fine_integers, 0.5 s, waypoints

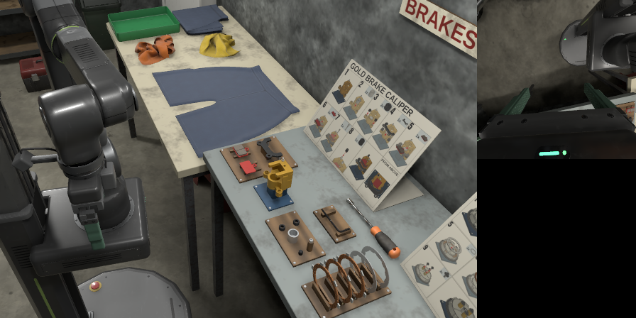R 101 -327 366, 0 0 -100, 0 100 0, 110. Base. Camera 211 -894 970, 19 73 -66, 97 -23 2
10098,-32742,36559,0,31412,34,11000,0,0,0

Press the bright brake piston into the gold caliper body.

10082,-32720,36565,0,31412,9,11000,1345,-8548,1
